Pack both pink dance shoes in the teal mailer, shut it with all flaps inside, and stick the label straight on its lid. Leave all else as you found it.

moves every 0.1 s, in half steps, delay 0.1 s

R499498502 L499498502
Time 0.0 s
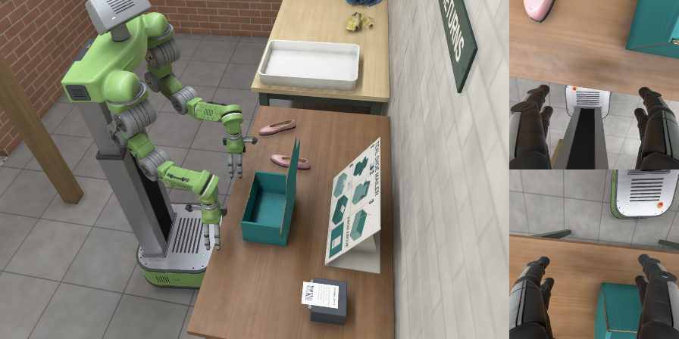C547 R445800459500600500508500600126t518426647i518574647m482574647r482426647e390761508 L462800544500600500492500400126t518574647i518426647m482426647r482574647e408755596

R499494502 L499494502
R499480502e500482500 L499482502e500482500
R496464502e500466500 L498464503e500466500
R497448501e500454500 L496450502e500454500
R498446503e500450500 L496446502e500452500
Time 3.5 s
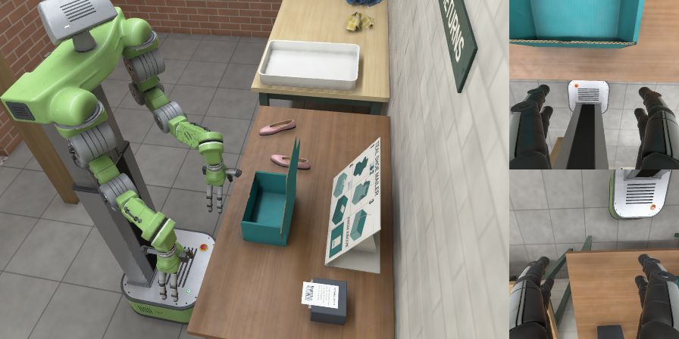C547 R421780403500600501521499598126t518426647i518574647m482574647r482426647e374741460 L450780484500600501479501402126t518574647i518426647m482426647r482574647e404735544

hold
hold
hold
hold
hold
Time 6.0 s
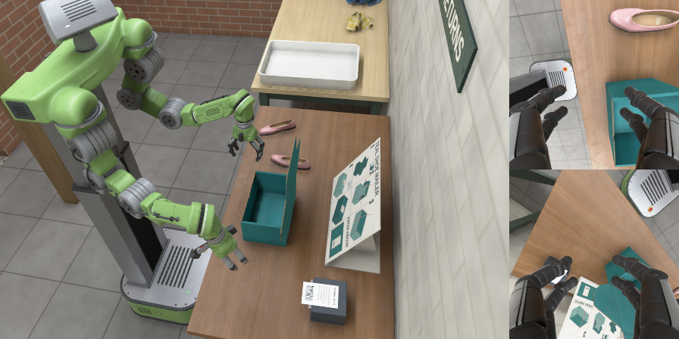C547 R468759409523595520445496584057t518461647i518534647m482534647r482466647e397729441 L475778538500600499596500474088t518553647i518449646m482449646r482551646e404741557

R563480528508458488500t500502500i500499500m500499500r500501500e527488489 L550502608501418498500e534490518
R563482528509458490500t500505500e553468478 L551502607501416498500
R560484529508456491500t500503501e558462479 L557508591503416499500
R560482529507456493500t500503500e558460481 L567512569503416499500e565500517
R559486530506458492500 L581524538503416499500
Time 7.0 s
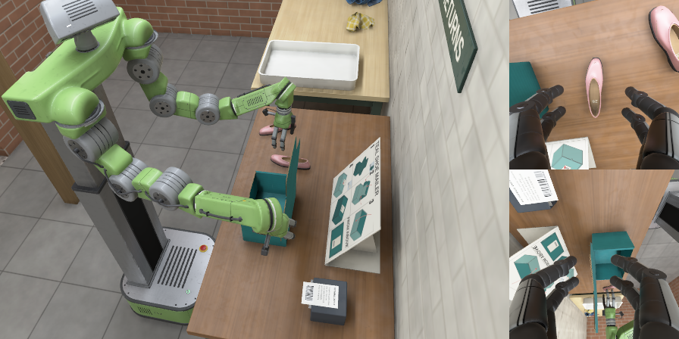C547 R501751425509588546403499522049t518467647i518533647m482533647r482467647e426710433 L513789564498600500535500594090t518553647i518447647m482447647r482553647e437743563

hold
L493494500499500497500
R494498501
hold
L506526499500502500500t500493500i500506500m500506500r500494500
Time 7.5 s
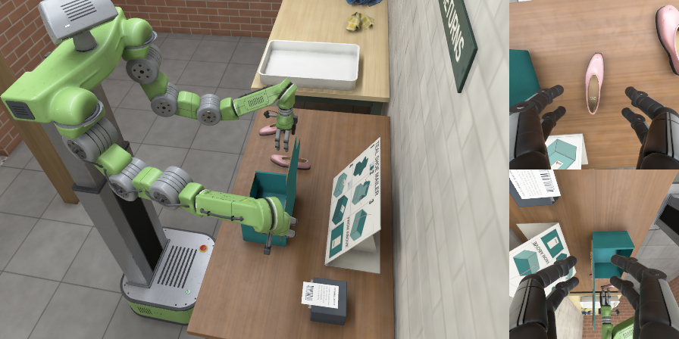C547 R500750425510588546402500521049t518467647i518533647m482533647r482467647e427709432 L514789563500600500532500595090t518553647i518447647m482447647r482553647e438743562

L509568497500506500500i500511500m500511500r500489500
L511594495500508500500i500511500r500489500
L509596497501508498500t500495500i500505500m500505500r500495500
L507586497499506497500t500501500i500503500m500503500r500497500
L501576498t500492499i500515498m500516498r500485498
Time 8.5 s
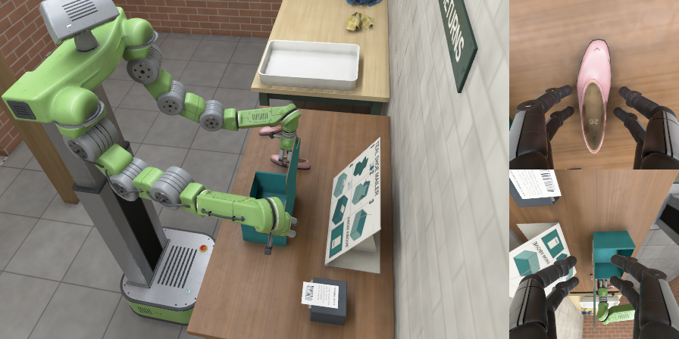C547 R501750425510588546402500521049t518467647i518533647m482533647r482467647e427709432 L517817562500600500537500593068t518543647i518460647m482460647r482540647e439750562

hold
hold
L497498501
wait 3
L497500501t500495500i500505500m500505500r500495500
L497502501
L497504501t500495500i500505500m500505500r500495500
L499504502t500495500i500505500m500505500r500495500
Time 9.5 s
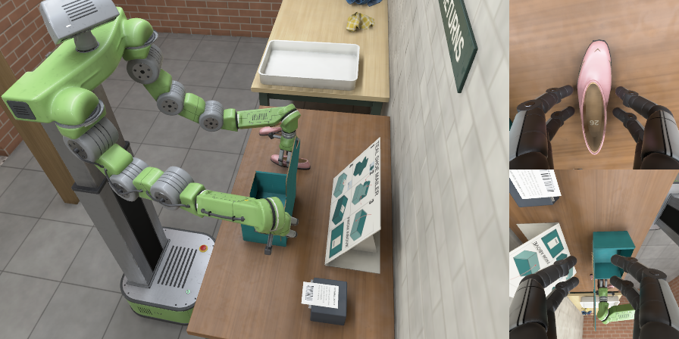C547 R501750425510588546402500521049t518467647i518533647m482533647r482467647e427709432 L517818562500600500537500593060t518538647i518462647m482462647r482537647e439751562

Lt500495500i500505500m500505500r500495500
L497502501t500495500i500505500m500505500r500495500
L497502501t500495500i500505500m500505500r500495500
L497502501t500495500i500505500m500505500r500495500
Lt500495500i500505500m500506500r500495500
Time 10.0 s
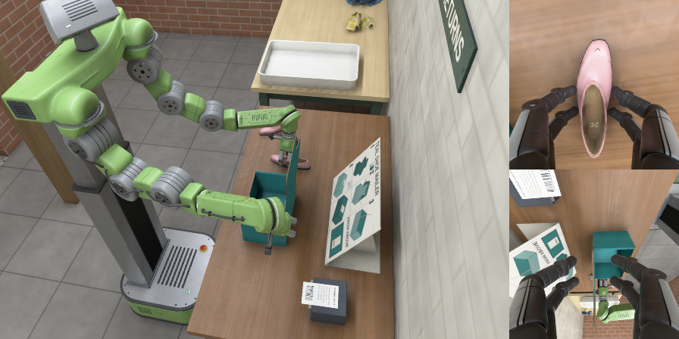C547 R501750425510588546402500521049t518467647i518533647m482533647r482467647e427709432 L517819562500600500537500593047t518531647i518468647m482469647r482531647e439751562

L497498501t500499500i500501500m500506500r500495500
L497494501m500501500r500495500
L497488501t500495498i500508498m500507498r500494498
L497458501t500484495i500522493m500521493r500480493
L491428499501504498500t500475492i500535487m500534486r500468487
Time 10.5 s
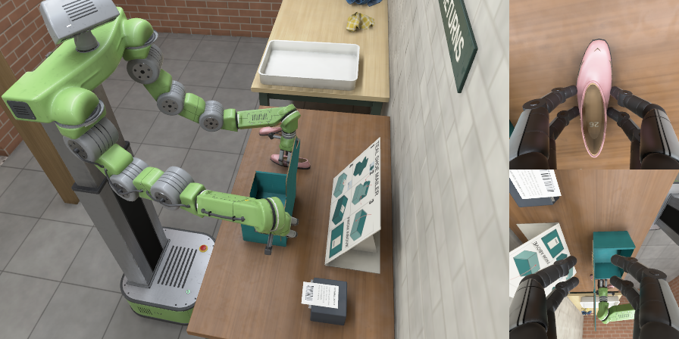C547 R501750425510588546402500521049t518467647i518533647m482533647r482467647e427709432 L517817562500600500537500593044t518529646i518469647m482471647r482527647e439751562

L475412488502518497500t500474491i500538485m500537484r500465485
L452414475502532497500
L437418465502540497500
L431422459504546498500
L432430447504550498500
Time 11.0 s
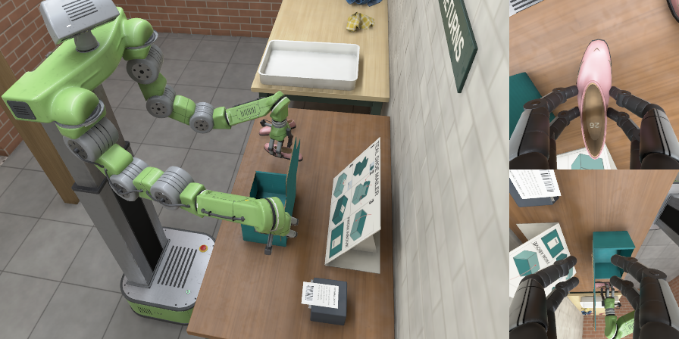C547 R501750425510588546402500521049t518467647i518533647m482533647r482467647e427709432 L507796556504600501558497582041t518528646i518470646m482473646r482526646e430751560

L438440434502552497500
L450456416502552497500
L464472403503552495500
L474484396503550495500
L478490393502550497500
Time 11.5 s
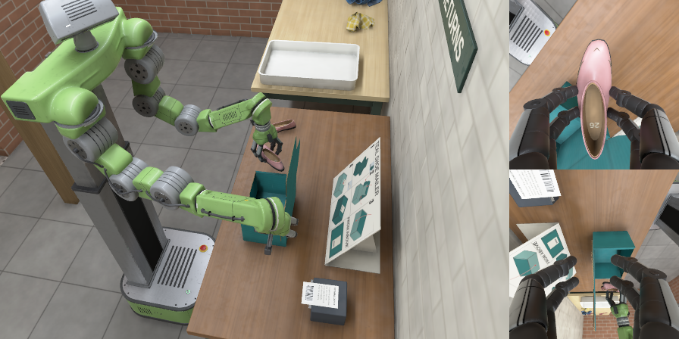C547 R501750425510588546402500521049t518467647i518533647m482533647r482467647e427709432 L494784536510599501588490547041t518528646i518470646m482473646r482526646e418749554

L480492393502548497500
L485492393502548494500
L490494392502548494500
L496498391502548494500
L502500393502548494500
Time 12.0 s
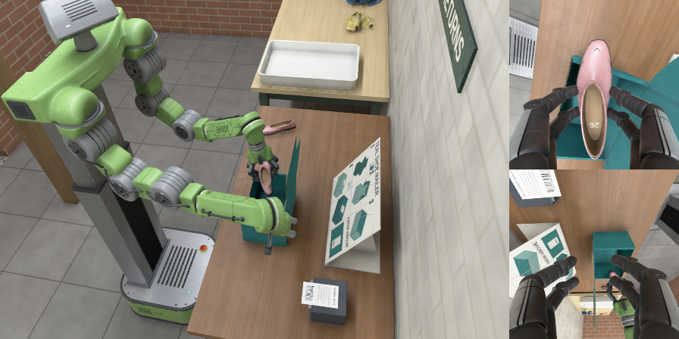C547 R501750425510588546402500521049t518467647i518533647m482533647r482467647e427709432 L491783507514599500599486505041t518528646i518470646m482473646r482526646e418748545

L505502400501544496500
L504500437499528497500
L500498478
Le495490504
L498498506497500498500
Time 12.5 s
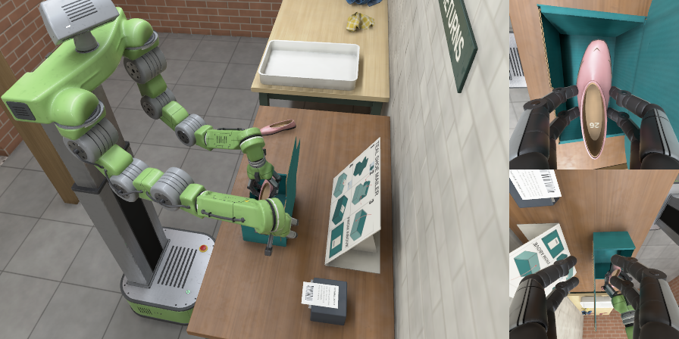C547 R501751425510588546402500521049t518467647i518533647m482533647r482467647e427709433 L492783490516599497596483480041t518528646i518471646m482473646r482526646e423745536

hold
hold
L499498502
hold
L504516501499500497500
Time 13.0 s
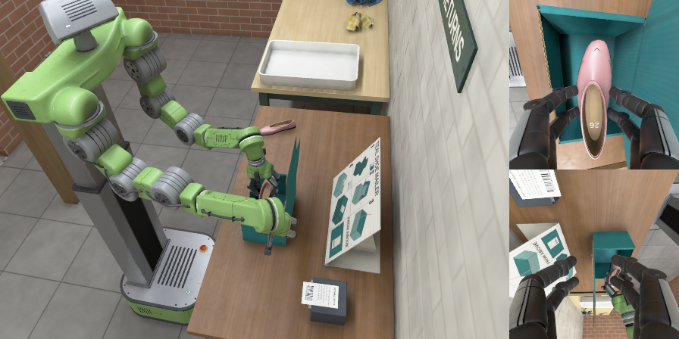C547 R501750425510588546402500521049t518467647i518533647m482533647r482467647e427709432 L492783490517598496596482480041t518528646i518471646m482473646r482526646e422745537

L514548500498500489500
L523570498497500483500
L527578496495500479500
L525576495495500479500
L521570497495500482500
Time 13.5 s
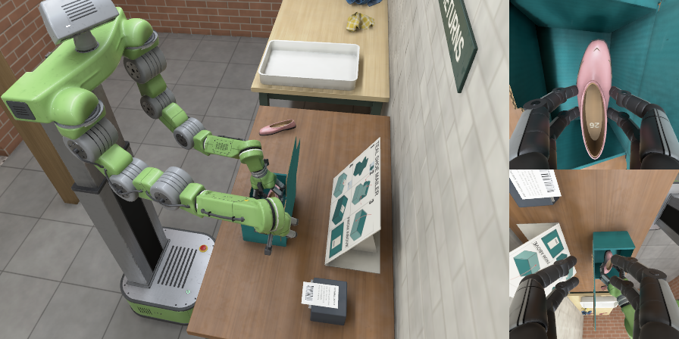C547 R501750425510588546402500521049t518467647i518533647m482533647r482467647e427709432 L498798489528596494594471480041t518528646i518471646m482473646r482526646e420752538

L516560498496500485500
L510554499497500486500
L507550500496500488500
L506546499496500488500
L503534502
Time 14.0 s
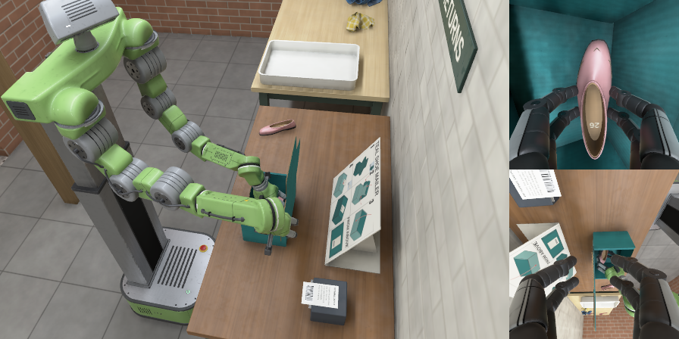C547 R501750425510588546402500521049t518467647i518533647m482533647r482467647e427709432 L502814488539592492590461481041t518528646i518471646m482473646r482526646e416758540

L501516503
hold
hold
hold
Lt500487496i500519495m500519494r500481494
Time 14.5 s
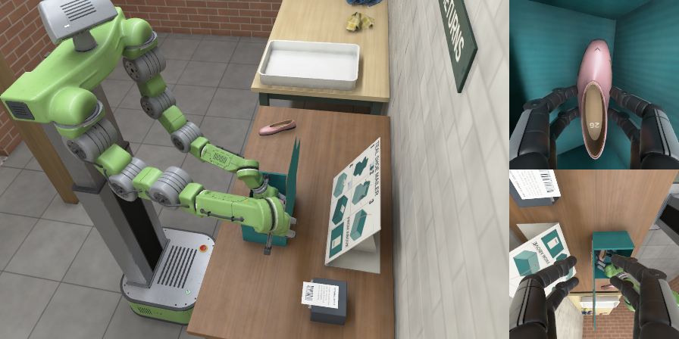C547 R500750425510588546402500521049t518467647i518533647m482533647r482467647e427709432 L502816488541591491589458482041t518528646i518471646m482473646r482526646e416759541

L499506504t500499500i500501500m500500501r500499500
L499504504t500501500i500499500m500499500r500501500
L499502504t500501500i500498500m500498500r500501500
Lt500501500m500498500r500501500
L498498503t500502500i500498500m500498500r500501500
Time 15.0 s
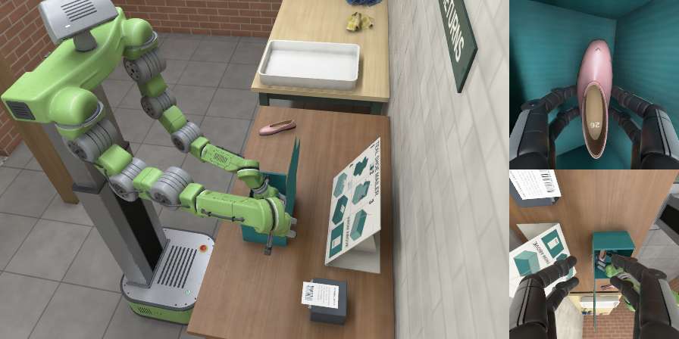C547 R501750425510588546402500521049t518467647i518533647m482533647r482467647e427709432 L502816488541591492589458482047t518531646i518468646m482471646r482529647e416759541

L498494503t500503499i500497500m500497500r500502499
L496486502
L493460503501500506500t500501500i500499500r500502500
L488434504502500511500m500498500r500503500
L481416507503500517500r500502501
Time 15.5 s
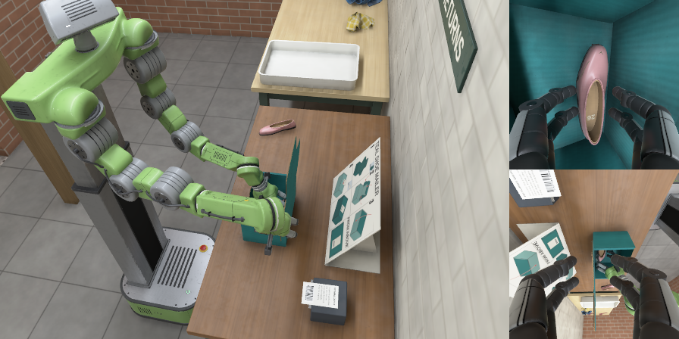C547 R501750425510588546402500521049t518467647i518533647m482533647r482467647e427709432 L502811488539592492590460481052t518534646i518466646m482468646r482532646e415758541

L473408508504500519500
L469400510504498519500
L466402523503494521500m500499500r500501500
L473428554502478518500i500500501
L488456586498460513500
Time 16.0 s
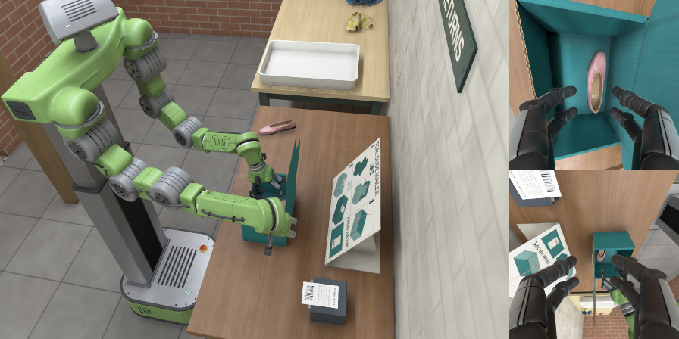C547 R501750425510588546402500521049t518467647i518533647m482533647r482467647e427709432 L494788492524597495596475484051t518533646i518466646m482467646r482534647e419751539

L496480606496450509500
L501488614496448507500
L501492614496448507500
L503494613497446508500
L506498613497446508500
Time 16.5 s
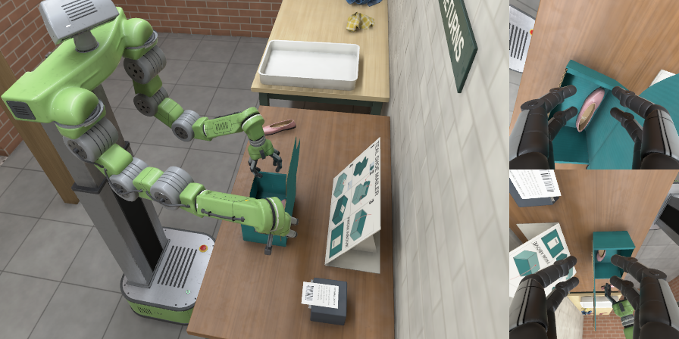C547 R501750425510588546402500521049t518467647i518533647m482533647r482467647e427709432 L494783519519598499594482527051t518533646i518466647m482466646r482534647e416750548

L508500614497446505500
L512504614497446505500
L516506612497446505500
L517508610497446505500
L517508610497446505500
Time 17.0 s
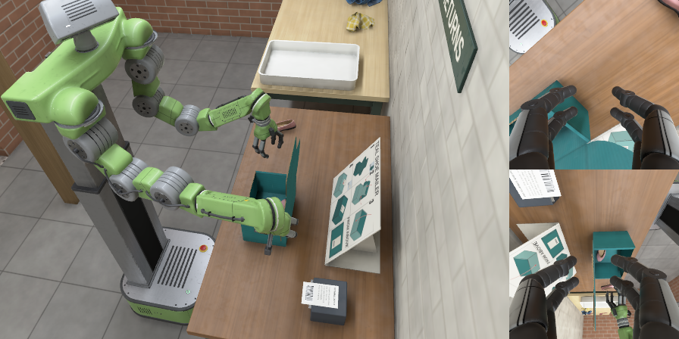C547 R501750425510588546402500521049t518467647i518533647m482533647r482467647e427709432 L497784548513599503571489569051t518533646i518466647m482466646r482534647e417751556

L519508612497448505500
Re503502499 L517508610497448505500e526486532
L517508610498448503500
L517508610498448503500
L518508609496448502500
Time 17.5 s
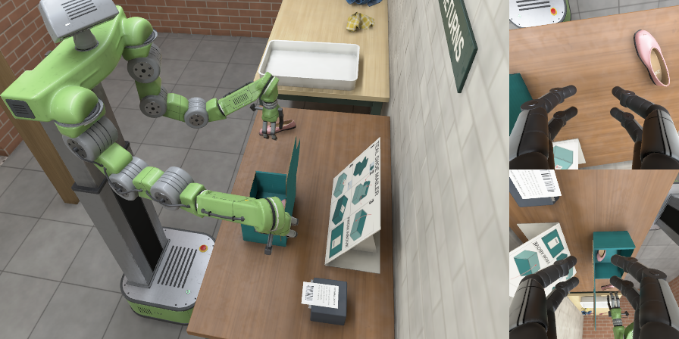C547 R501750425510588546402500521049t518467647i518533647m482533647r482467647e427709432 L502787577507600504531495595051t518533646i518466647m482466646r482534647e424748565

L518506609496448502500
L518506609498448503500
L517506608497448505500
L517506608495448504500
L516506602496452502500
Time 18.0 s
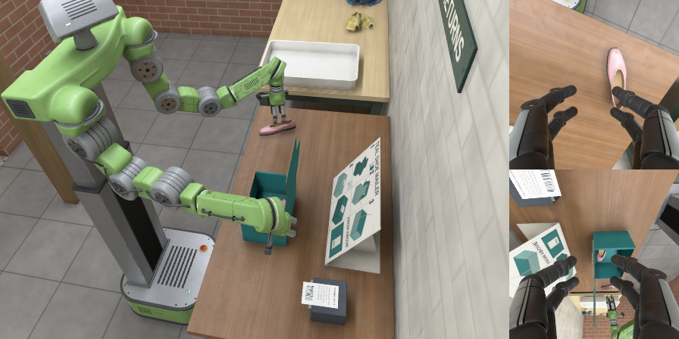C547 R501750425510588546402500521049t518467647i518533647m482533647r482467647e427709432 L507789606501600501484499599051t518533646i518466647m482466646r482534647e435745578

L510504564500468500500
L502500523
hold
hold
hold
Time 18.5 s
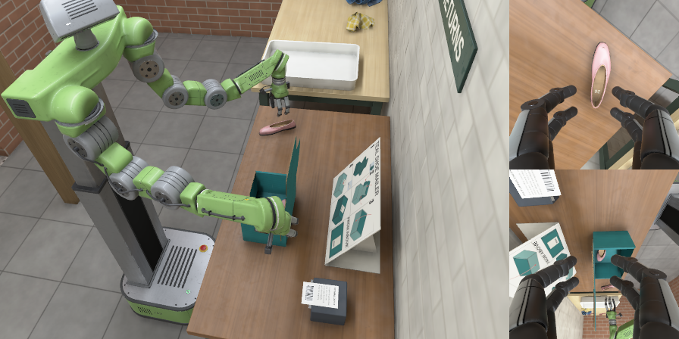C547 R501750425510588546402500521049t518467647i518533647m482533647r482467647e427709432 L509790617500600500466500594051t518533646i518466647m482466646r482534647e440741585

hold
hold
L498500499
hold
hold
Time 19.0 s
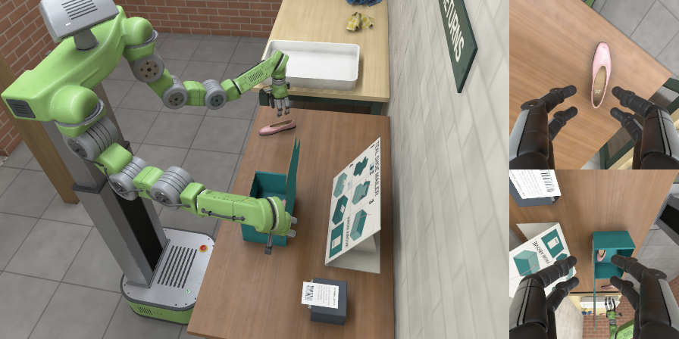C547 R501750425510588546402500521049t518467647i518533647m482533647r482467647e427709432 L509790617500600500466500594051t518533646i518466647m482466646r482534647e439742585

hold
L488540507500504500500t500506500i500494500m500494500r500505500
L480582515500510500500t500508500i500492500m500492500r500507500
L477600520500510500500
L482590517500508500500r500504500
L487582508
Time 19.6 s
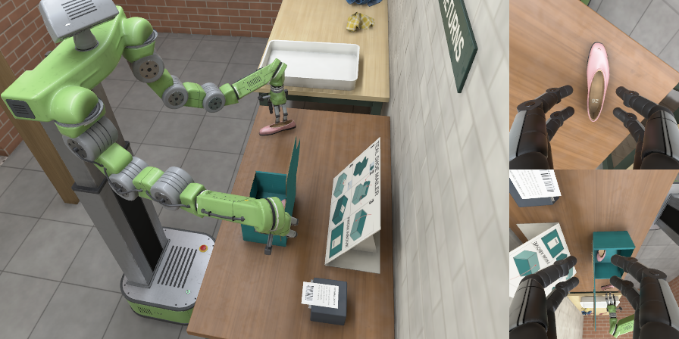C547 R501750425510588546402500521049t518467647i518533647m482533647r482467647e427709432 L506803619500600500471500596064t518540646i518460647m482460646r482540647e437746585

L493566503501502498500
L497538501
hold
hold
hold
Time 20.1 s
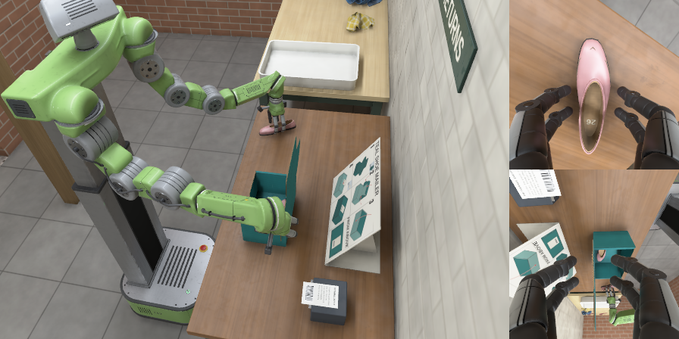C547 R501750425510588546402500521049t518467647i518533647m482533647r482467647e427709432 L505818621499600500473500596067t518541646i518458647m482459646r482541647e436749586

hold
hold
L497498501
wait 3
L498500499t500495500i500505500m500505500r500495500
L498502499
L498504499t500495500m500505500r500495500
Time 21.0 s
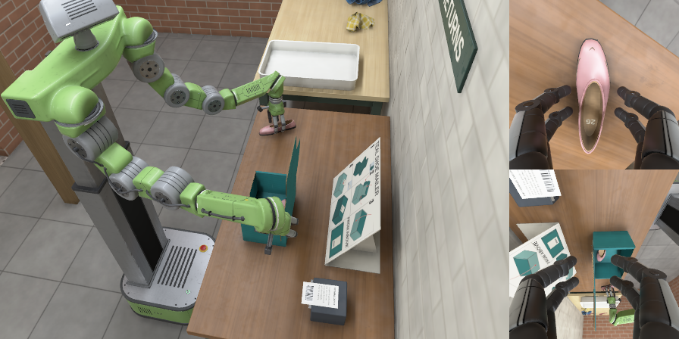C547 R501750425510588546402500521049t518467647i518533647m482533647r482467647e427709432 L505818621500600500473500596066t518541646i518459647m482459646r482541647e436749586

Lt500495500i500505500m500505500r500495500
L497502501t500495500i500505500m500505500r500495500
L497502501t500495500i500505500m500505500r500495500
L497504501t500495500i500505500m500505500r500495500
Lt500495500i500506500m500505500r500495500
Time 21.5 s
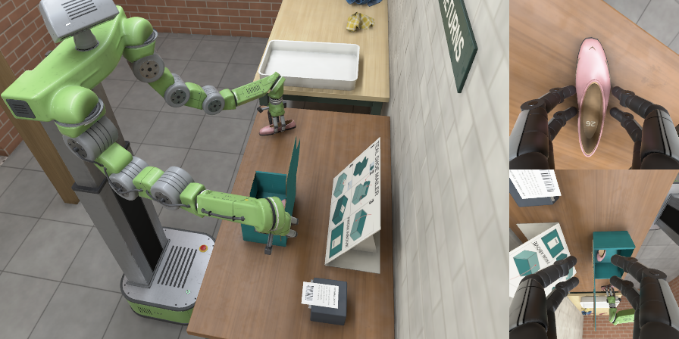C547 R501750425510588546402500521049t518467647i518533647m482533647r482467647e427709432 L505819621500600500473500596050t518532646i518466647m482467646r482533647e436749586

Lt500495500i500501500m500505500r500495500
L497496498t500501500m500501500r500495500
Lt500501500m500499500r500495500
L498488499r500495500
L497456498500502500500t500493499i500509498m500509499r500492498
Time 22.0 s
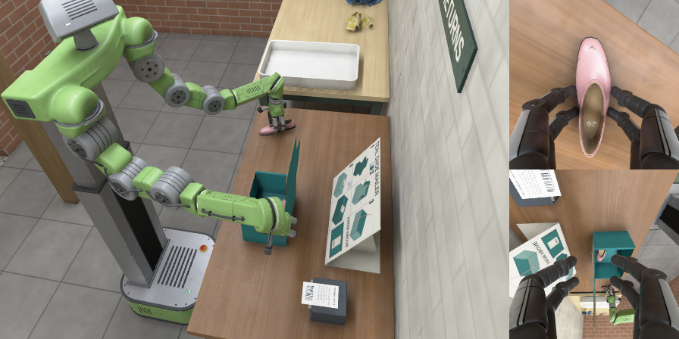C547 R501750425510588546402500521049t518467647i518533647m482533647r482467647e427709432 L505819621500600500473500596047t518530647i518467647m482469647r482527647e436749586

L496424488500506500500t500483495i500524493m500523493r500479492
L490422454501520498500t500475491i500535486m500536486r500467485
L480438419501536498500t500476490i500536485m500537484r500465483
L475454394500548500500t500478492m500535486r500465484
L476460390500552500500t500482493i500532487r500463483
